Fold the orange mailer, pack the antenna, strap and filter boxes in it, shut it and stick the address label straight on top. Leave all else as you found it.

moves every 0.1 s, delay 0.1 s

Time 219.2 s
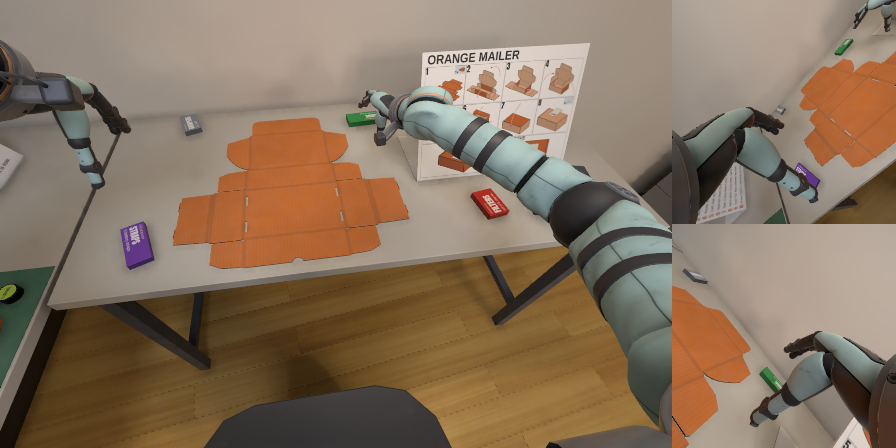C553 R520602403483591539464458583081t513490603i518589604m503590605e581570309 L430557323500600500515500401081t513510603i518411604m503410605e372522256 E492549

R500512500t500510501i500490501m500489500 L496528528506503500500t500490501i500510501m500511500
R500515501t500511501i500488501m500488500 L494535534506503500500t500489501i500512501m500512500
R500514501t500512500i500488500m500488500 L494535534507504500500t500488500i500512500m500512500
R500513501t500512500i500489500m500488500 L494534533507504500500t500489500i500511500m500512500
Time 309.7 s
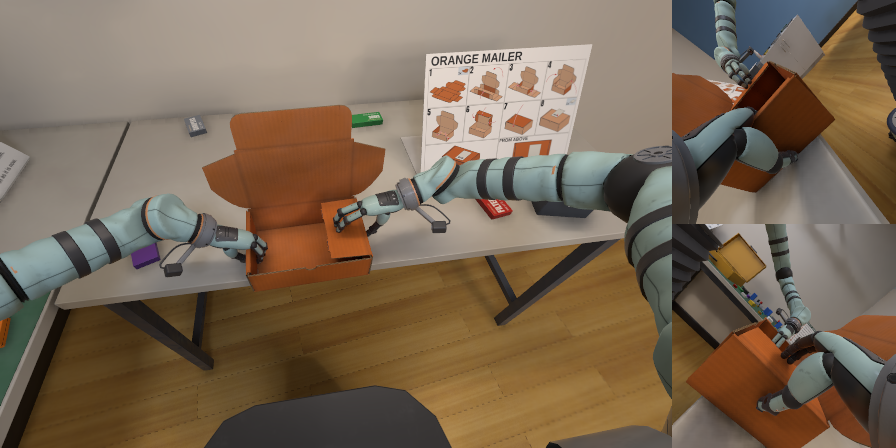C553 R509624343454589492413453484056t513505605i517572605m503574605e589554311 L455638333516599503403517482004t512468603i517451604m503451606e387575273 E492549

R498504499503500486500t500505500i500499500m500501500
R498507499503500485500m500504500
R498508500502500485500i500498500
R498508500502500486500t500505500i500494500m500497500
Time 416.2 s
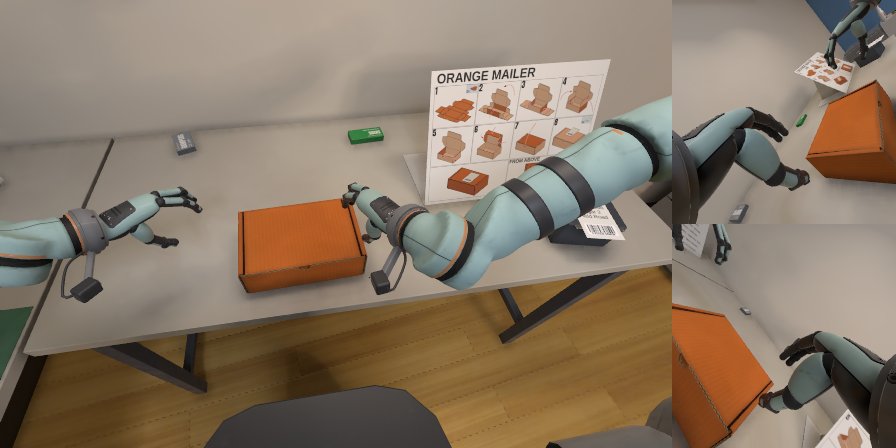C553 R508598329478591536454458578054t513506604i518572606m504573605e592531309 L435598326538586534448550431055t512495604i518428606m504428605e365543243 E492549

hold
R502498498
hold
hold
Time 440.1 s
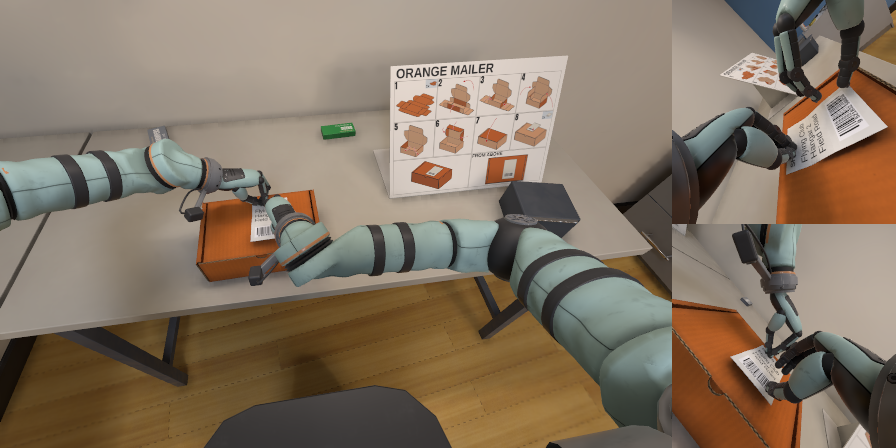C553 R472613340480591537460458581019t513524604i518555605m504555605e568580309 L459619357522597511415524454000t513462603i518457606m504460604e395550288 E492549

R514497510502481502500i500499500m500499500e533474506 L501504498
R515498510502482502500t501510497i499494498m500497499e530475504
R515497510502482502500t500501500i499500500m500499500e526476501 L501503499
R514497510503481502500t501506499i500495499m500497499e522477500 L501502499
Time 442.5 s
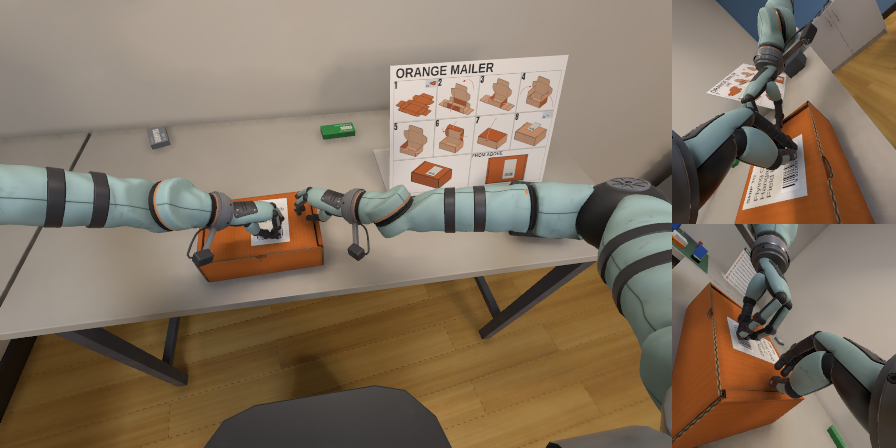C553 R484619348456586525425450543009t513531603i518553605m504552605e587568308 L469619337521597511415524454000t513465604i519458606m504459604e393539287 E492549

Rt501481503 L495498524m500501500
Rt501480503 L495498524
R499504499t501480503 L495498524
Rt502479502 L496498524
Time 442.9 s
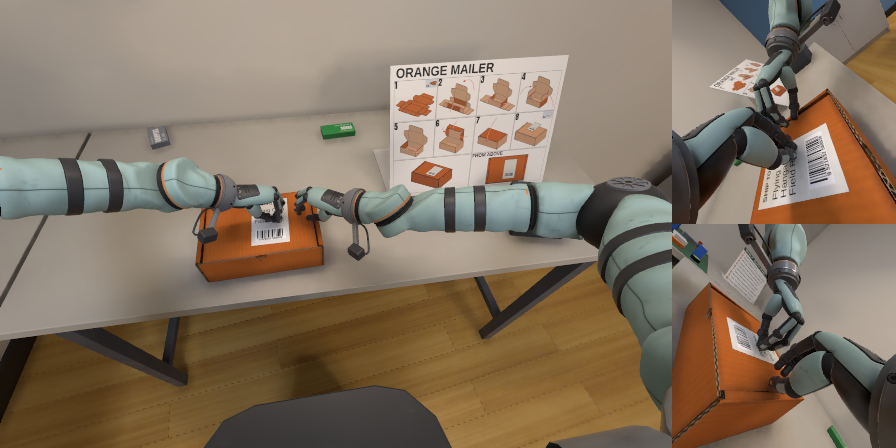C553 R484618348456586525425450543010t513530604i518553605m504552605e587568308 L468619347521597511414524454000t512464604i518457605m503459605e395544288 E492549

Rt502479502 L496498524e509515504
R500503499t502478502 L496498522
R500497499 L497493514
R500491498t501478502 L498488505
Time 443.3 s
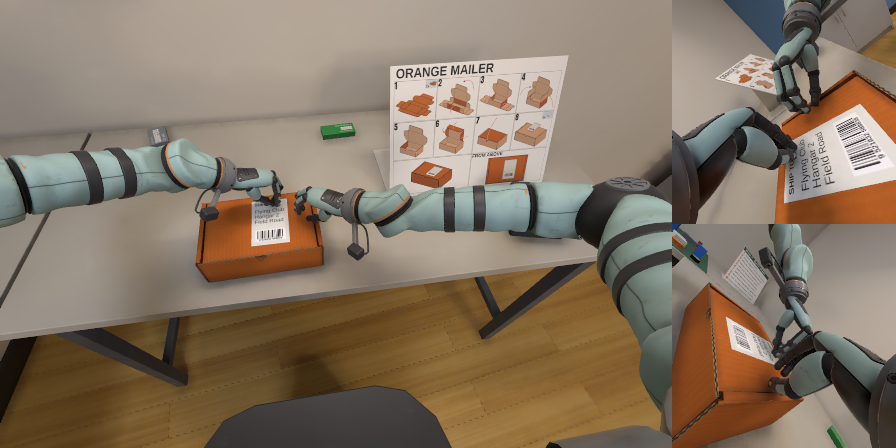C553 R484618348456586525425450543012t513528604i518553605m504552605e587567308 L466619358522597511414524454000t512465604i518457605m503459605e399550290 E492549

R500486498 L499485501
R500484498t499489501 L499486499
R500488498t498501500 L500490498
Rt499514499
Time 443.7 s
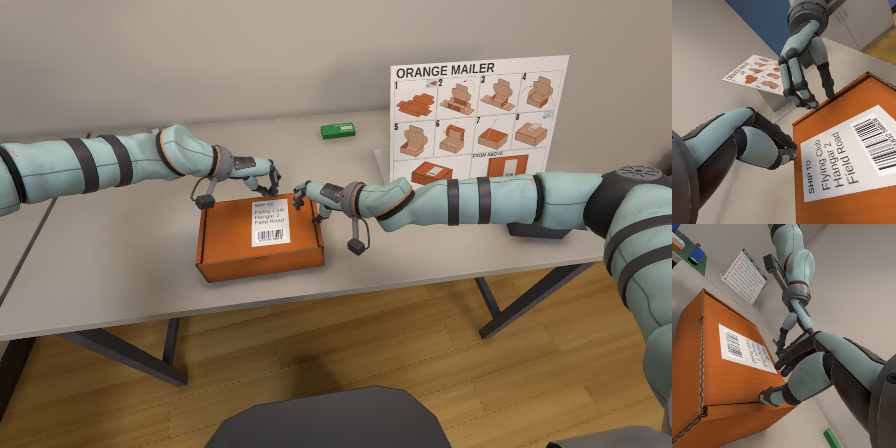C553 R484613348457587525425450543032t514508606i518553605m504552605e587563309 L465613359521597511415524454000t512465604i518457605m503459605e398546290 E492549

Rt499517499
Rt500513499
Rt500507499 L500499499
hold
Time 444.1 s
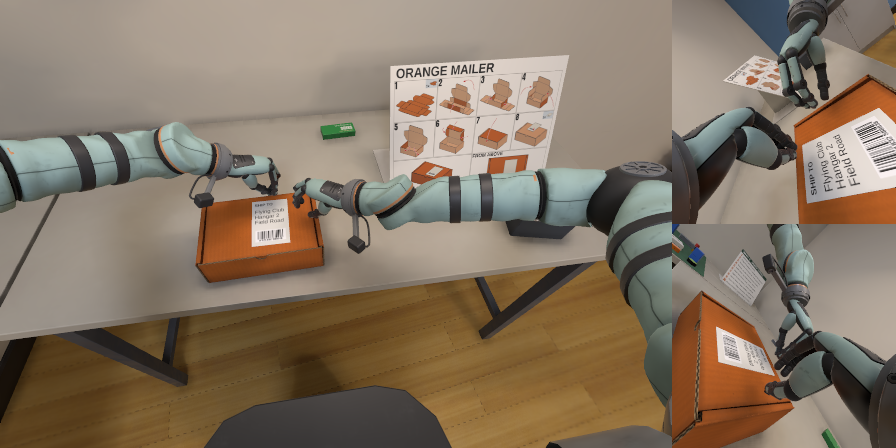C553 R484613348457587525425450543017t513523605i518553605m504552605e587563309 L465613359522597511415524454000t512465604i518457605m503459605e398546290 E492549

R500498498
R499498497 L499498498
hold
L500499499
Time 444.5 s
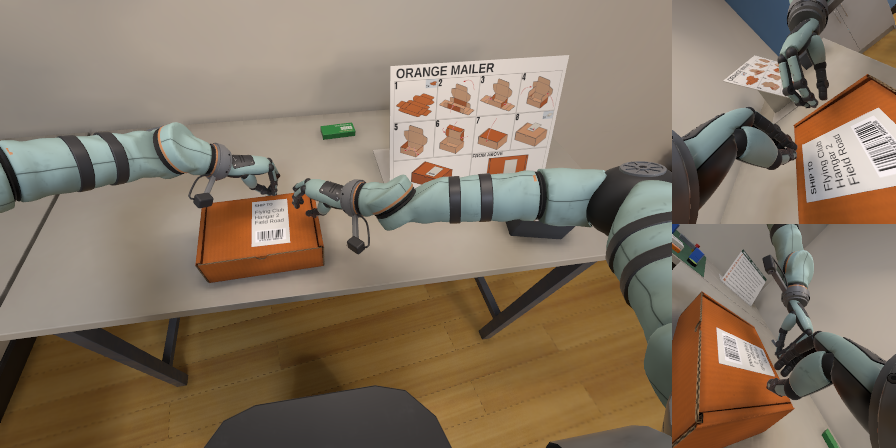C553 R483612347457587525425450543014t513526605i518553605m504552605e587563309 L465613359521597511415524454000t512465604i518457605m503459605e398546290 E492549

hold
hold
R510491498499501499500t499496500i500504500m500504500 L482491488501497499500t500499500m500499500
R520483497499502499500t499491500i500509500m500510500 L464483478502493499500t500507501i500494501m500491501
R523481495499502498500t500486500i500514500m500514500 L458480473502492498500t500519501i501482501m500480501
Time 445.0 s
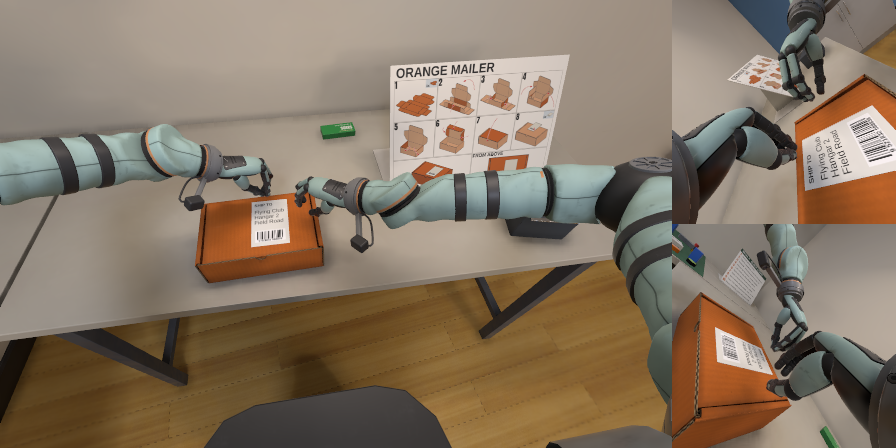C553 R486610347457587524425451544018t513524605i518555605m504554605e588561308 L460611356522597513416525451000t512465604i518457605m503458605e395544287 E492549

R522481495499502498500t500488500i500512500m500512500 L457480473501493497500t501523501i500476501m500477501
R522481496499502498500 L457481474501493497500t500519500i499483500m500484500
R523482497499502498500 L458481475501492498500t500510499i499489498m500490499
R524482497499502498500 L458481475501492498500
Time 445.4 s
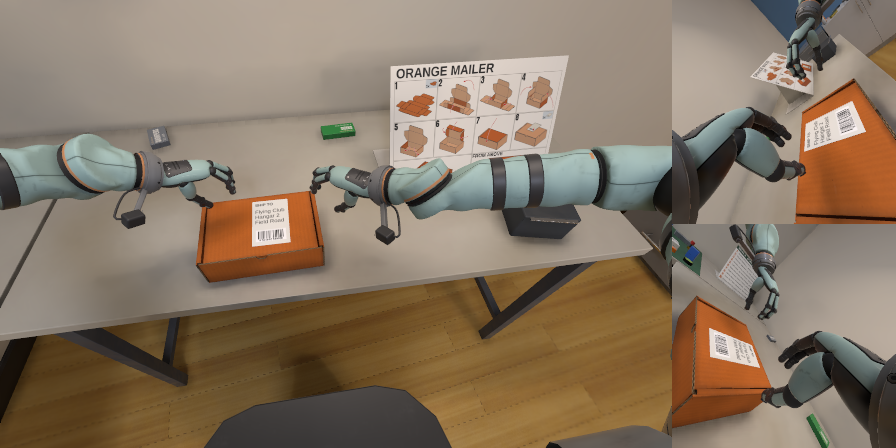C553 R497603346461589525425454547044t513511605i518568605m503568605e597551306 L441603346523595518424530443039t512487605i518435606m503436606e379537273 E492549

R523481497498502498500 L458481474501492498500
R523482496498502498500e511471491 L458481474501493498500i500499500
R521483496499502498500 L462482476501493498500
R513489498 L477489485
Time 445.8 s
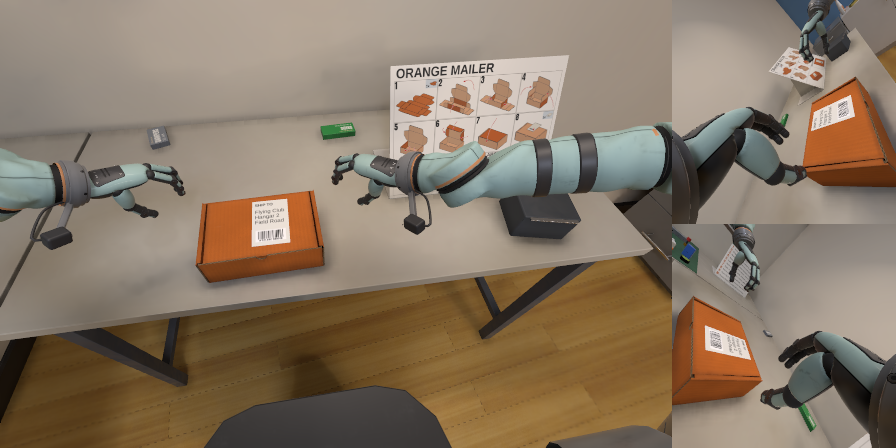C553 R507595345464590524426457551045t513511605i518568605m503568605e604540301 L423595336524594523432533435044t512489604i518432605m503432605e369532253 E492549

R505496499 L493496494500499499500
hold
hold
hold
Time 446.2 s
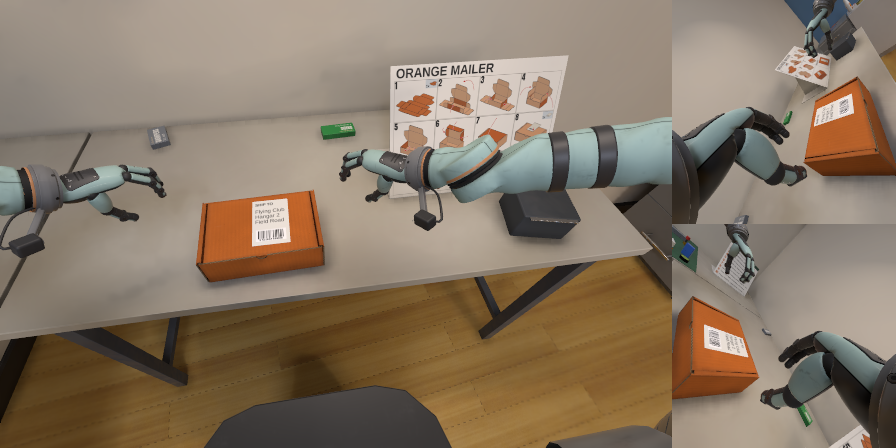C553 R509594345465591524426458551045t513510605i518568605m503568605e606536299 L419593333524594524434534433044t512489604i518432605m503432605e367531247 E492549

R500498498500501500500
hold
L501497498
L501498499
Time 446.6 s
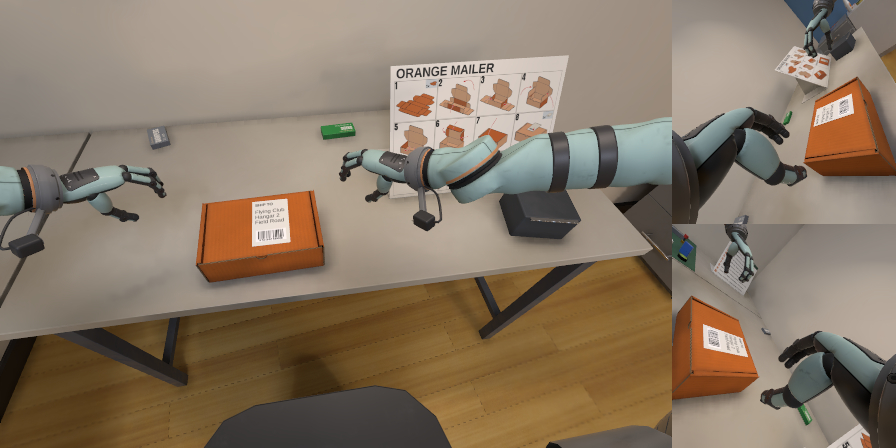C553 R509593344465591524426458552045t513510605i518568605m503568605e606536300 L419593333524594524434534433044t512489604i518432605m503432605e367531247 E492549

hold
hold
hold
hold
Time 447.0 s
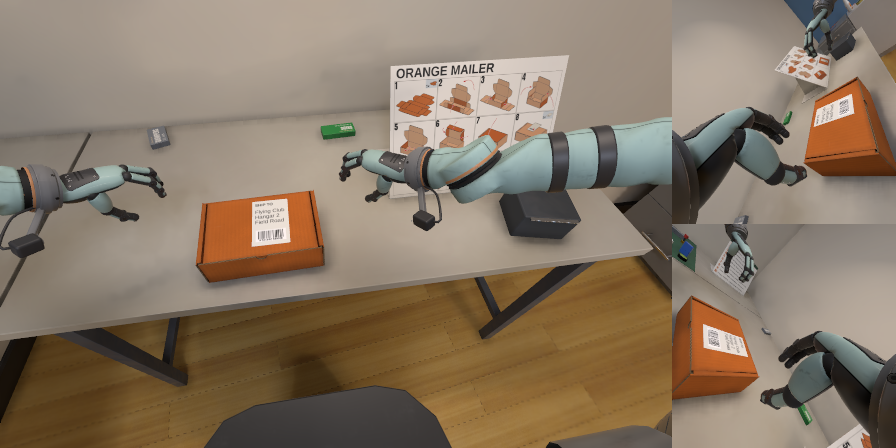C553 R509594344465591524426458552045t513510605i518568605m503568605e606536299 L419593333524594524434534433044t512489604i518432605m503432605e367531246 E492549

hold
hold
hold
hold
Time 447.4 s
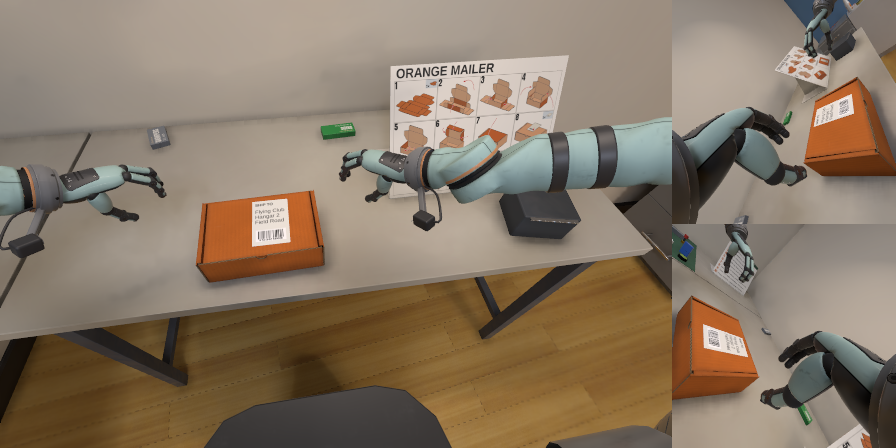C553 R509594344465591524426458552045t513510605i518568605m503568605e606536299 L419593333524594524434534433044t512489604i518432605m503432605e367531247 E492549

hold
hold
hold
hold
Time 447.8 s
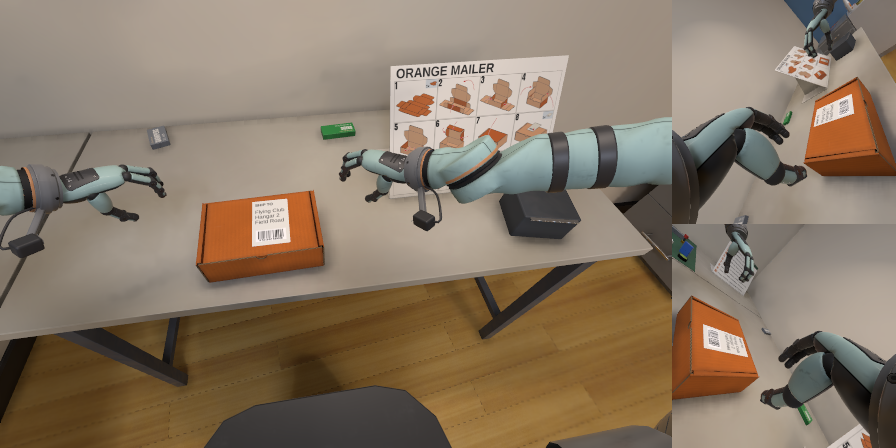C553 R509594344465591524426458552045t513510605i518568605m503568605e606536299 L419593333524594524434534433044t512489604i518432605m503432605e367531247 E492549

done
